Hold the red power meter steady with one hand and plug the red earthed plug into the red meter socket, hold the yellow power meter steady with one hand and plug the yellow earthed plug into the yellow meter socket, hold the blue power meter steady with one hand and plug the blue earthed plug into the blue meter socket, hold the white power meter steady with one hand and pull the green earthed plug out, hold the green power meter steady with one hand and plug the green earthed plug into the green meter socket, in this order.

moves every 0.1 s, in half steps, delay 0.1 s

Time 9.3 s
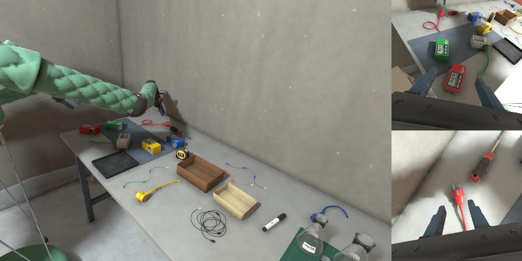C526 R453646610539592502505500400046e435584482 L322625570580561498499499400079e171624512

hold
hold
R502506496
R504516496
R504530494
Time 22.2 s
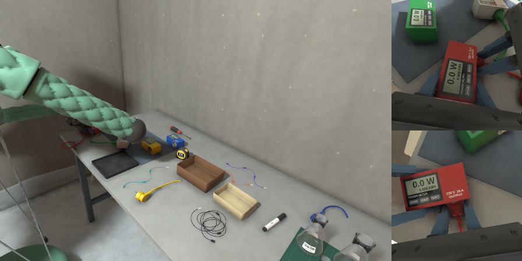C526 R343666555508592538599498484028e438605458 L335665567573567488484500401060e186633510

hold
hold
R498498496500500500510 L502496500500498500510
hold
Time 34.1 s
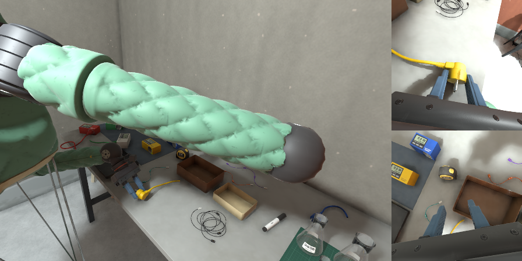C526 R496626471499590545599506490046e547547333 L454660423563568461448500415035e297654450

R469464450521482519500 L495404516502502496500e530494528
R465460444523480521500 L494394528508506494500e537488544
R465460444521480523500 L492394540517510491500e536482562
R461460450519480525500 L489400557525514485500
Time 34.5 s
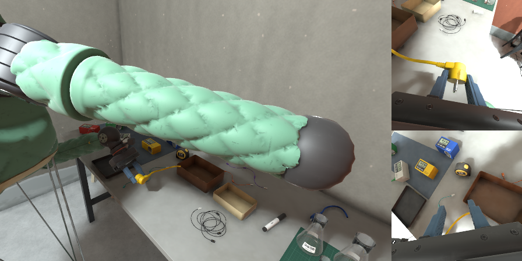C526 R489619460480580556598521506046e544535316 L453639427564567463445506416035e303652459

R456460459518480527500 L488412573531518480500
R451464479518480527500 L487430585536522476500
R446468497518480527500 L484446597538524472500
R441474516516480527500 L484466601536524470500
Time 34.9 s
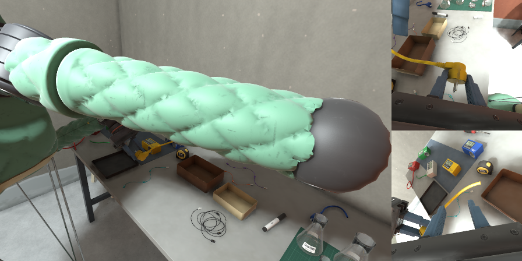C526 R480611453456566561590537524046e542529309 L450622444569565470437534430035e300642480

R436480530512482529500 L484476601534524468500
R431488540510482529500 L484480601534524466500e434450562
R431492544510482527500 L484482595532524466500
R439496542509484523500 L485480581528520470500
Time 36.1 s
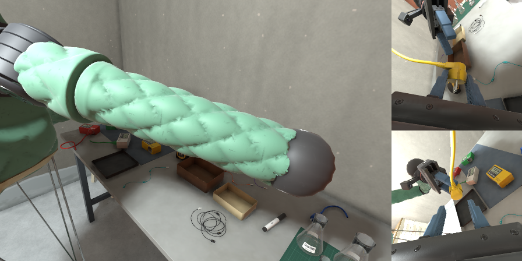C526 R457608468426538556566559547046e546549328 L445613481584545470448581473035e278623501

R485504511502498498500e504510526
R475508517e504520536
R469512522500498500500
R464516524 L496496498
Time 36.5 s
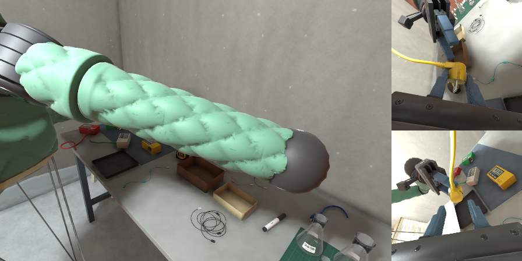C526 R452611472426538555566558548046e546553334 L445613481584545470448581473035e278623501

R467512522500498500500
R471510516
R477506513
R483502509
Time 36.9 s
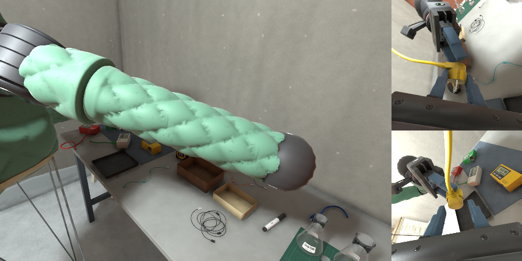C526 R447614476425538554565558549046e547557341 L445613481584545470448581473035e278623501

R490502505
R494500502
hold
hold
R498498498500500498460
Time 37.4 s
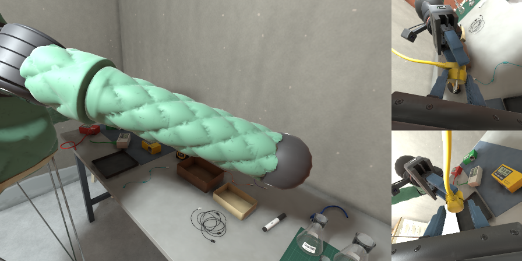C526 R446614477425538555565558549046e547558342 L445613481584545470448581473035e278623501

R498498500500500498460
R496496500500500500460
R498498500500502500490
R498498500500502500490
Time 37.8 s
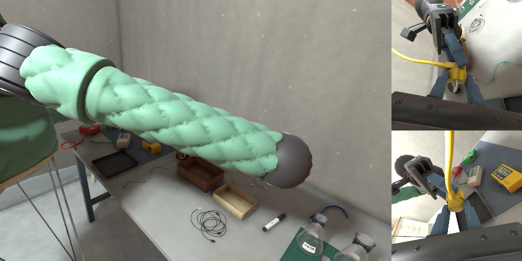C526 R446614477425538554565558549029e547558342 L445613481584545471447581473035e278623501

R498498500500500500490
hold
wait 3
L496496498500502498515
hold
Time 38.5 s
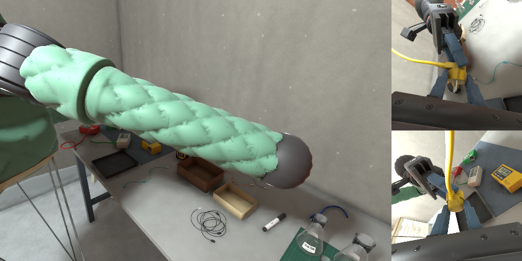C526 R446614477425538555565558549029e547558342 L445613481584545471447581473035e278623501

hold
L496496498500500500500
hold
L498498500
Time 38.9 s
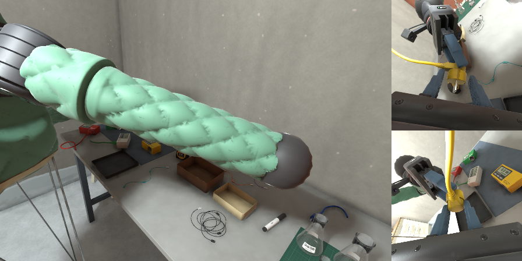C526 R446614477425538555565558549029e547558342 L445613481584545470447581473050e278623501

hold
hold
hold
R496498504502506502500 L492496502
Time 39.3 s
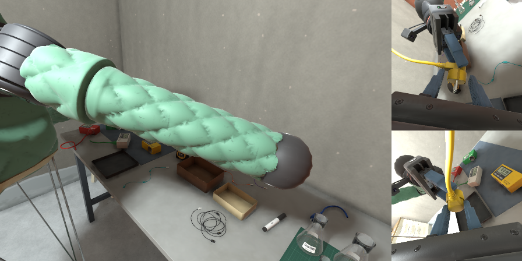C526 R446614477425538555565558549029e547558342 L445613481584545470447581473050e278623501

R494500508502514502500 L486494503
R491502513502520504500 L479492509
R491502517504524504500 L475492517498500502500
R487502517504524506500 L477494519496500504505
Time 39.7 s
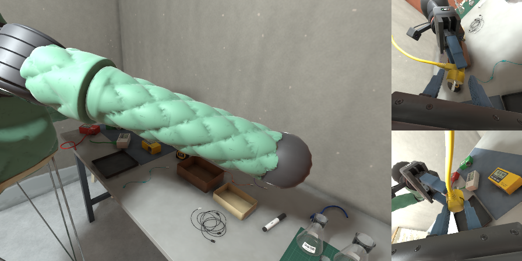C526 R445615480432535565569559541029e547557344 L442612483584545470447580473050e274621502

R485496515502518506500 L483496513
R485496511500510502500 L490498507498498502500
R490496507500506500500 L494498508
R498498504498508498500 L494498506498500502500
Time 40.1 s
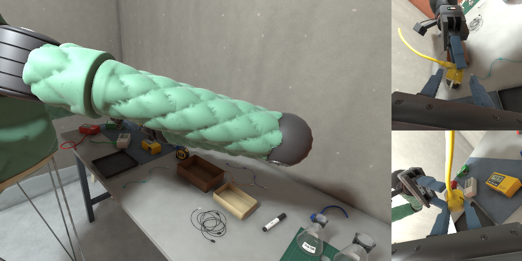C526 R443616483438532572571561534029e550548353 L440612486583546470446579470055e272620503

R500498502498508498500 L492496506
R498496504500508500500 L492496506500500502500
R494496504500508502500 L492498506500498504500
R494498504500508500500 L492498506498498504500
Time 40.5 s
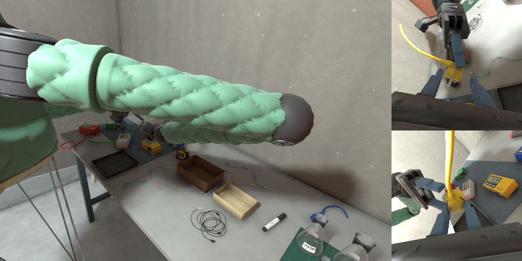C526 R444616484442532575573562530029e551541359 L438612487583548470444577470055e271619504

R496500504500508498500e502482534 L494496508
R496498506500508500500 L494496508498500502500
R496496506500508500500 L492498506
R494498506500508500500 L492498506498500502500
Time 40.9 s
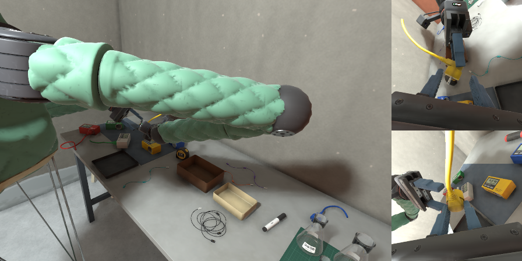C526 R443616485447532578575562525029e552538365 L437612489582549469443576468055e270617505

R494498506500506500500 L494496504
R492498508498510500500 L493498510496498504510
R489498523494528500500 L488504531489494513500
R484500539490544495500e487494611 L485512553483492521520
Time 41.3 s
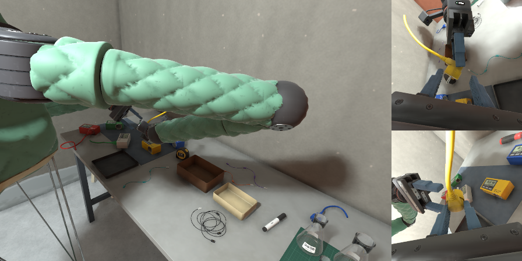C526 R442616488456534583577562515029e551535374 L436613493580551469440571464065e270616506

R483508543485550487500e481514617 L490520564479492523500
R482512539481550481500e472516633 L498524566476492525505
R484516533479546475500e461510646 L506528564476492525500
R486518529480542471500e449504655 L512534563476492525500
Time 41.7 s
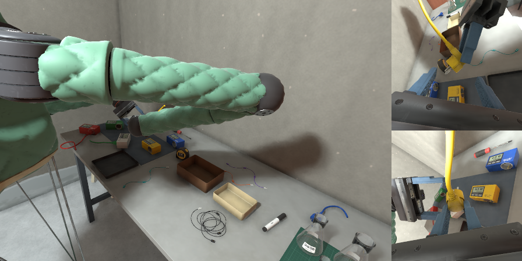C526 R439619497492548588583552480029e546538400 L436618507572559464432552449080e274612511

R488524525478540467500 L514538559476492525500
R491530521478540465500 L515542555478492525500
R491538517480538463500 L515548549479492523500
R493546512482536463500 L517552543477492523500
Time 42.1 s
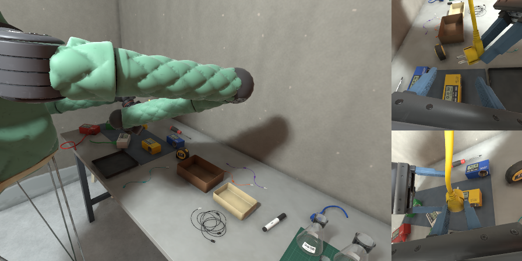C526 R438626502529558576583525449029e531542431 L440629520563564457427529438080e283611515

R495560510484532467500 L516558537477490523500
R496574508486528471500e425562580 L514558531477490521500
R496578506491520477500 L511556523481492517500
R496570504495512486500 L507548512485496513500
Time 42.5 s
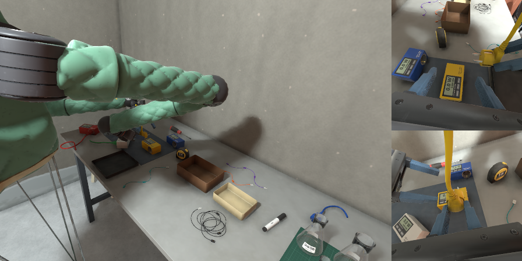C526 R437642504556556562573502432029e516554448 L443642527556565449429506430080e292612516

R498554500 L504534504491496509500
R498536498 L502520500
R500516496500500500500 L500508498
L500502498500500500500
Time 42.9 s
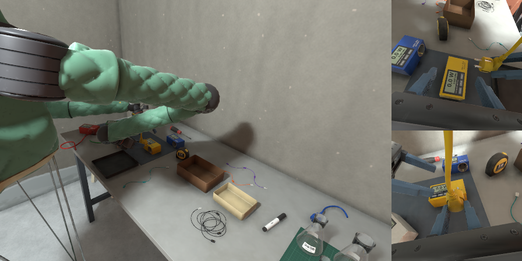C526 R437651505559555560572499430029e513561449 L443647528554565447430500429080e294613515

hold
hold
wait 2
L502496498
R502496498
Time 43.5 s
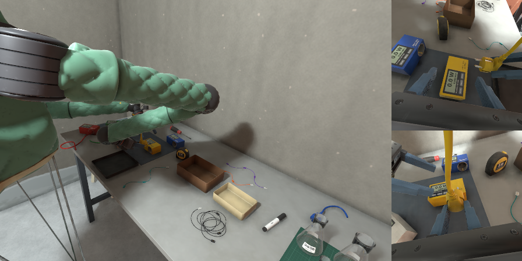C526 R437651505558555560572499430029e513561449 L443648528554565447430500429080e294613515

L502496496
hold
hold
R498500498
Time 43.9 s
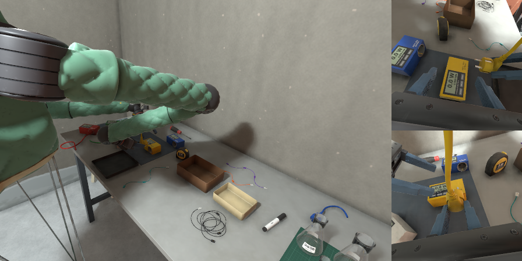C526 R437651505558555560572499430029e513560449 L444648528554565447430500429080e294613515

R498506496 L498506498
R498512496 L498518496
R498522498502502500500 L500532492
R496532498 L501542490
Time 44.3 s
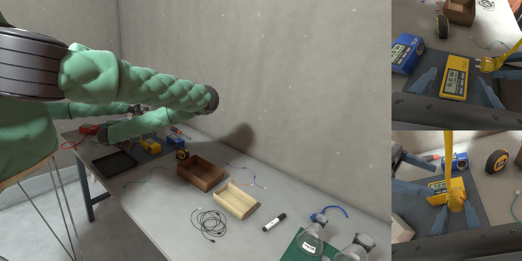C526 R437654504559555559571499430029e512563449 L444652528554565447430500429080e294614514

R498536498e486520505 L502546492
R500534498 L504544492
R502528500 L504536492
R502522498 L502528494
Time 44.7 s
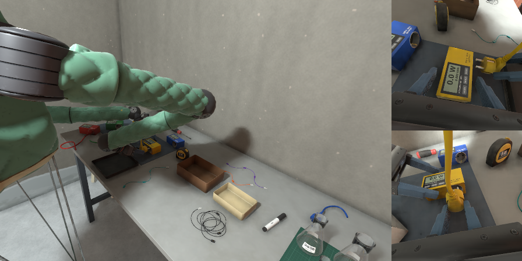C526 R437662505559555559571499430029e509567449 L444662526554565447430500429080e296618511

R500514498 L502516496
R500508498 L502510496
hold
hold
